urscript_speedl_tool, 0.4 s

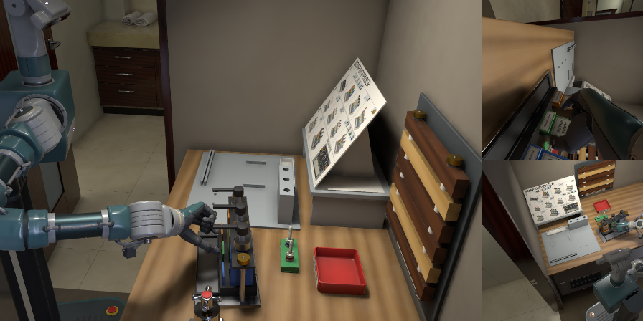R -48 662 831, 76 65 6, -7 -1 100, 37, tips 15 11 124, 15 82 126, 6 44 74, -10 41 66, -21 39 60. Base. Camera 750, 1 47 88, 100 -2 0

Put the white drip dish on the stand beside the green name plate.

speedl(in_tool([-0.016, 0.000, -0.092, 0.02, -0.01, -0.02]), a=5)
rq_move(156)
set_thumb([0.000, 0.000, 0.000])
set_index([0.000, 0.000, 0.000])
set_middle([0.000, 0.000, 0.000])
set_ring([0.000, 0.000, 0.000])
set_little([0.000, 0.000, 0.000])
set_base([0.000, 0.000, 0.000])
